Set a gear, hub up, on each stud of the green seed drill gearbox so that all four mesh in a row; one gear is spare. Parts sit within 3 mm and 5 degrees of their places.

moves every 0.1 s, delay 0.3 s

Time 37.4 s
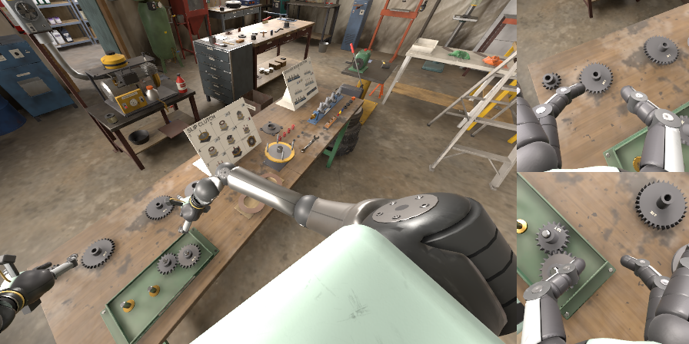C548 R427667334441581495485495599045t500468644i523602630m500531646r477602630e540622317 L351652291469567567592504538046t500533645i523398630m500469647r477398630e408625177

L483537526492492496500
L482532527493492497500
R501499499 L484524525495494498500
L487516520497496498500e488490532
L493507511498498499500
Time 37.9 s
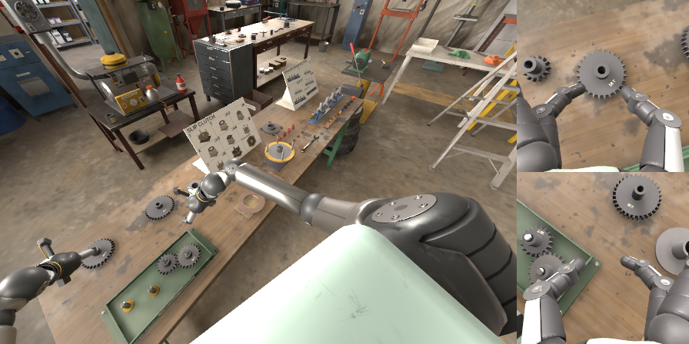C548 R430665341440580501496496600045t500468644i523603629m500531646r477603629e544622318 L342677305467581548585504553046t500533645i523398630m500469647r477398630e403627202

L498500503
hold
hold
hold
hold
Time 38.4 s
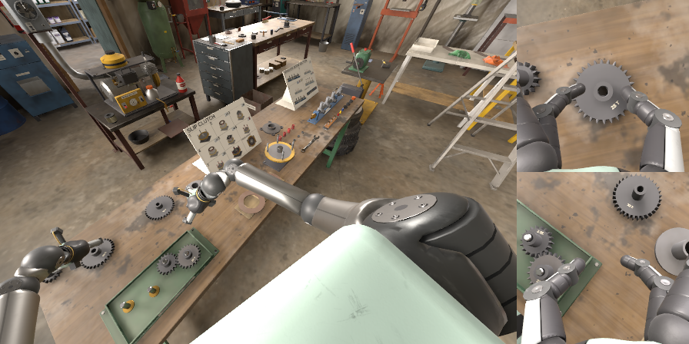C548 R430665341440580501496496600045t500468644i523603629m500531646r477603629e544622317 L337683311467584542582504557046t500533645i523398630m500469647r477398630e400624210

hold
L501499500
hold
hold
L502505498t500498500m500502500
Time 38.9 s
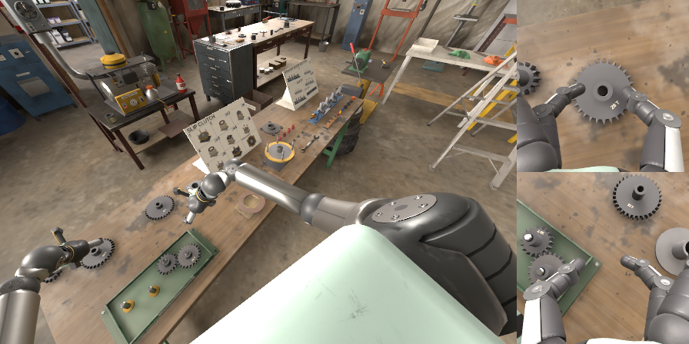C548 R430665341440580501496496600045t500468644i523603629m500531646r477603629e544621317 L337683312466584542582504557046t500533645i523398630m500469647r477398630e400624210

L502512498m500504500
L502516498t500494499i500503503m500510498r500503503
L501515499t500499500i500499499m500501500r500499499
L502513499i500499499m500498500r500499499
L501509499t500501500
L501504499i500498498r500498498
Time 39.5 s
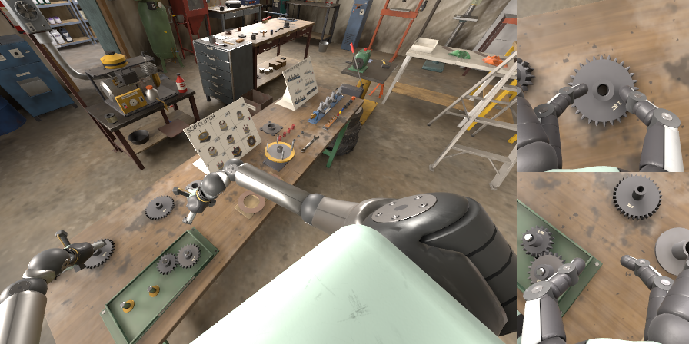C548 R430665341440580501496496600045t500468644i523603629m500531646r477603629e544621317 L337690311467584542582504557036t500530645i523399630m500476646r477399630e401624211

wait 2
Lt500499500i500498498m500501500r500498498
Lt500495500m500505500
Lt500492500m500508500
Lt500489500m500511500
Lm500507500
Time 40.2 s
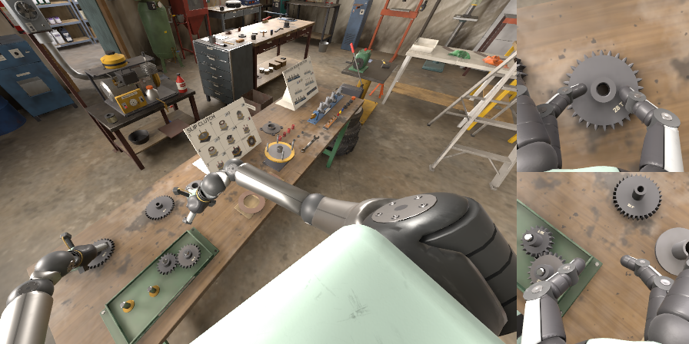C548 R430665341440580501496496600045t500468644i523603629m500531646r477603629e544621317 L337693311466584542582504557039t500530645i523400631m500473646r477400631e401624211

Lt500495498i500498498m500509497r500498499
Lt500487495i500501501m500521491r500501501
Lt500480491i500504504m500532484r500505504
L501497499i500507505r500506505
L502488499t500478491i500507505m500532485r500506505
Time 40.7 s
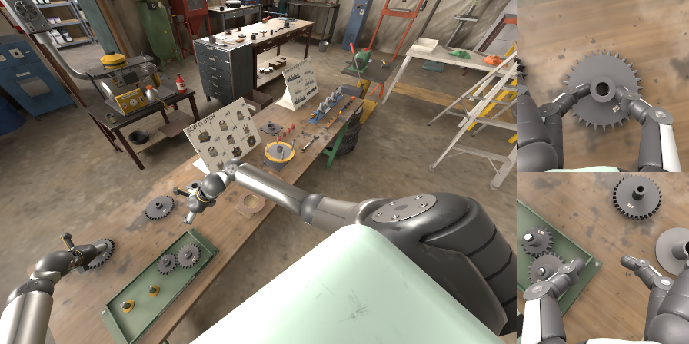C548 R430665341440580501496496600045t500468644i523603629m500531646r477603629e544621317 L337693311466584542582504557026t500523645i523401632m500479646r477400631e401624211

L502477499i500507505r500506505
L503462499501499501500i500507504r500506504
L507451496i500507504e499500496
L516458492i500506504r500504502e503503493
L521472489i500507504r500505503e508505492
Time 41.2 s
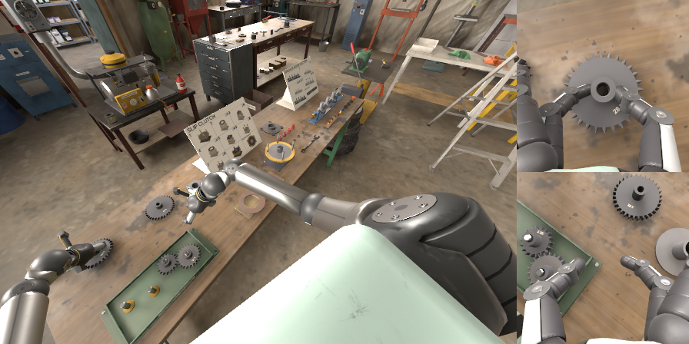C548 R430665340440580501496496600045t500468644i523603629m500531646r477603629e545621317 L338688310467585542582504557025t500522644i523409638m500480646r477407637e402625210

L517486493r500506503
L506492498i500502501r500506503
Li500501500
Li500501500r500505502
L505496498500501500500
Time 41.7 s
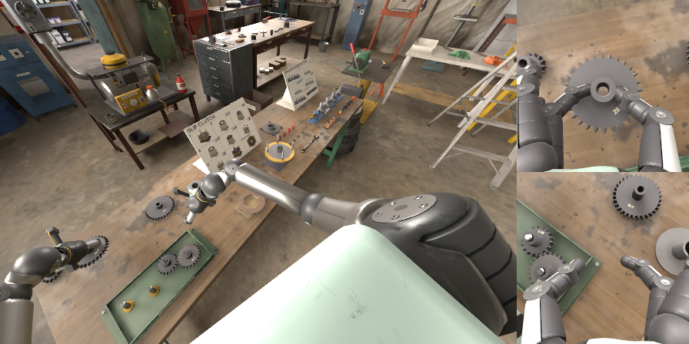C548 R430665341440580501496496600045t500468644i523603629m500531646r477603629e544622317 L344674308466584542582505557024t500522644i523419644m500480646r477416642e404627205

L517495491500505500500i500503501r500504502
L531495485500510500500
L540495480501514500500
L542495479501517500500e511506476
L540496480500518500500
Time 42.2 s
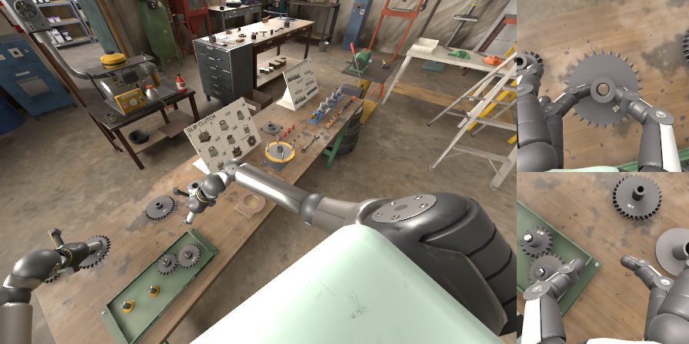C548 R430665340440580501496496600045t500468644i523603629m500531646r477603629e545622317 L351674304469584544586504551024t500522644i523422645m500480646r477422645e408629201

L538496481500518500500
L537496482500518500500
L537496482500518500500
L537496482500518500500
L537497481500518500500
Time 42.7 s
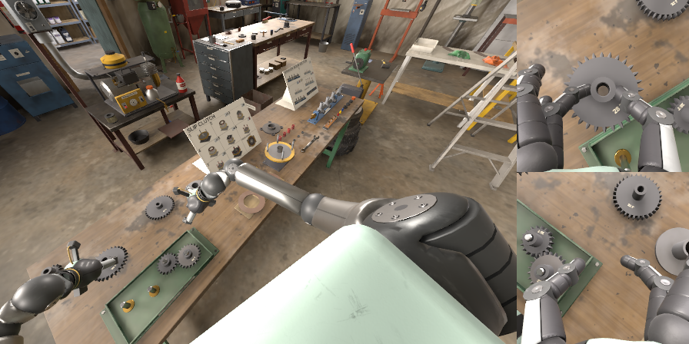C548 R430665341440580501496496600045t500468644i523603629m500531646r477603629e544621317 L371673295485584552598504521025t500522644i523422645m500480646r477422645e413631189

L536497481500518500500e495492479
L538497482500518500500e488487475
L540498481500517500500e489487476
L540501481500516500500e488486476
L535502483500513500500e491488480
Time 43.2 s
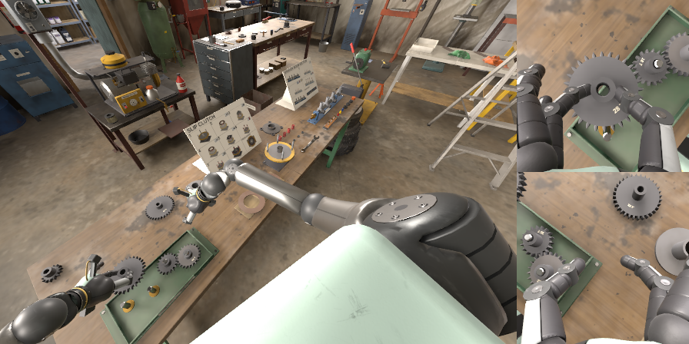C548 R430665341440580501496496600045t500468644i523603629m500531646r477603629e544622317 L391673285503584554599505488024t500522644i523422645m500480646r477422645e413628177

L526502487500510499500e498494488
L516500493e501498495
Le500500499
hold
hold
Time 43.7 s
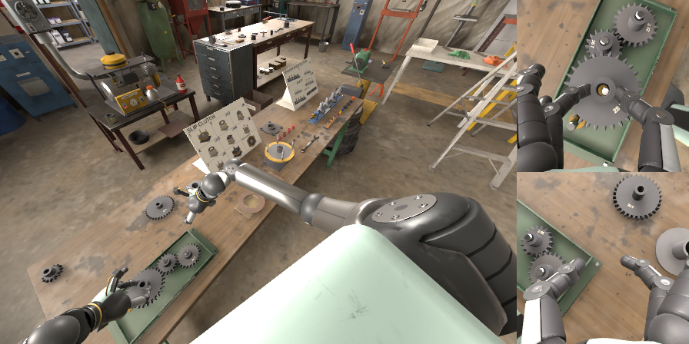C548 R430665341440580501496496600045t500468644i523603629m500531646r477603629e544622318 L407675278514584552594504467024t500522644i523422645m500480646r477422645e410624168

L500500498501500500500
L499504496
L500506496
L501506498
L501508500
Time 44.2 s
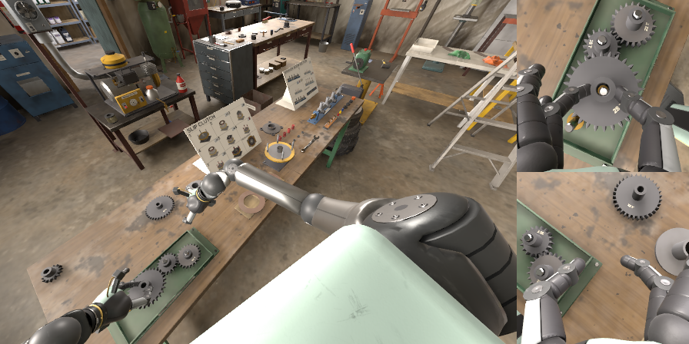C548 R430665341440580501496496600045t500468644i523603629m500531646r477603629e544621317 L407676277515584553594504467024t500522644i523422645m500480646r477422645e412624167

L501511500
L501511499
L500510498
L500509499
L500507499
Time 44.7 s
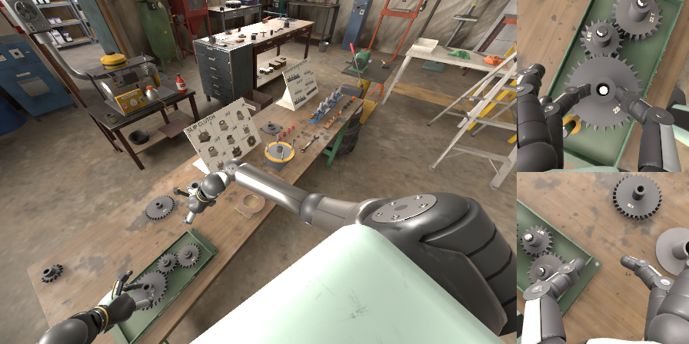C548 R430665341440580501496496600045t500468644i523603629m500531646r477603629e544621318 L406683277515584553594504467024t500522644i523422645m500480646r477422645e414625166

L500506499
L500505499
L500502499
hold
hold
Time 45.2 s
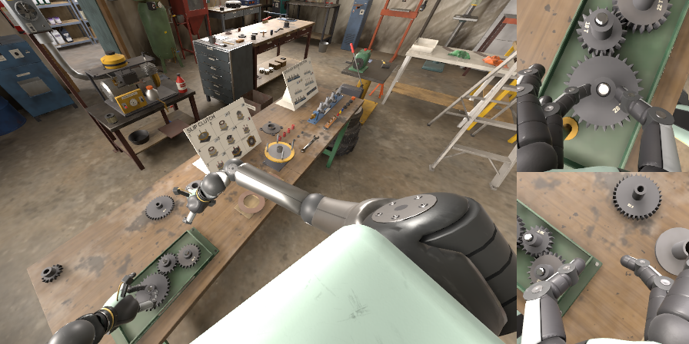C548 R430665341440580501496496600045t500468644i523603629m500531646r477603629e544621318 L406688277515584553594504467024t500522644i523422645m500480646r477422645e416626166

hold
L500501500t500489497m500517494
Lt500499500m500501500
Lt500501500m500499500
hold
Lt500500499m500499500
Lm500499500
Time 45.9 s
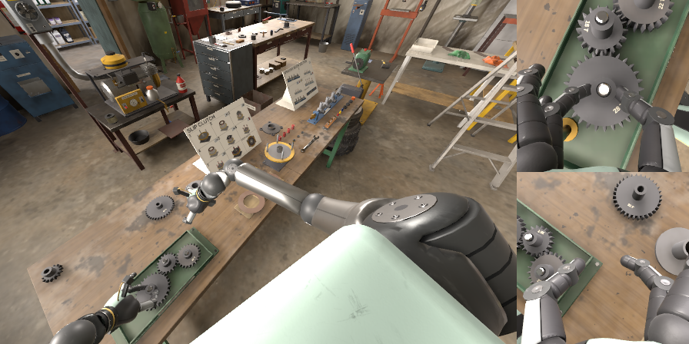C548 R430665341440580501496496600045t500468644i523603629m500531646r477603629e543622318 L406688278515583553594504467027t500524645i523422645m500480647r477422645e416626167

Lt500501500m500498500
hold
L501491499t500503500m500496500
L501477499t500507500i500488494m500492500r500488494
L490469501500498500500t500507500i500483491r500486492
L473471503500493500500t500505500i500481489m500494500r500483489
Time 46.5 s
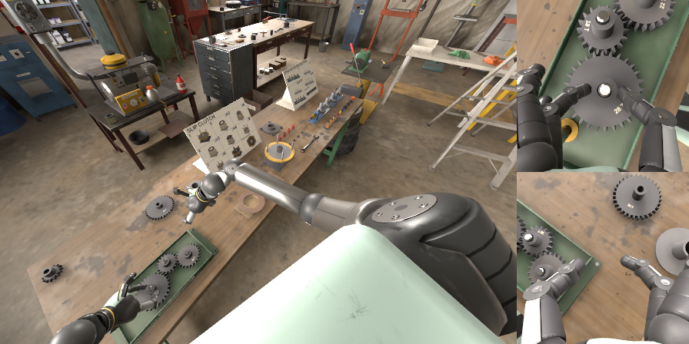C548 R430665341440580501496496600045t500468644i523603629m500531646r477603629e544621318 L406689277515583553594504467031t500526645i523422645m500477646r477422645e416626167

L459480505500488500500t500502500r500487491
L452491507500485500500i500492493r500489492
L449497507500483500500i500493494r500492494
L449499507500481500500
L451500507501481500500i500496496
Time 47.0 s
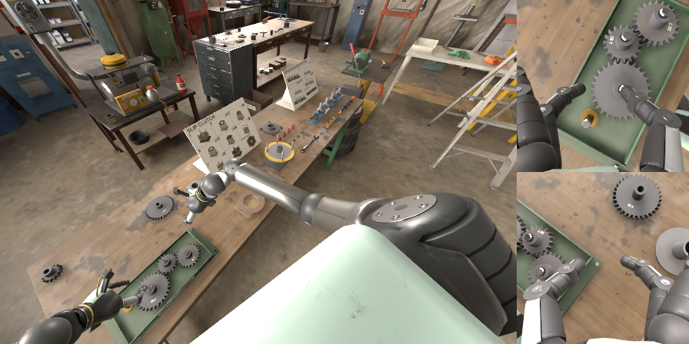C548 R430665341440580501496496600045t500468644i523603629m500531646r477603629e544621318 L393676279507583555598505480046t500533645i523404635m500469647r477404634e408623170

L453499507501481501500i500498498
L454499506500481501500
L456499506500481500500
L455499507500481500500
L455499507500481501500
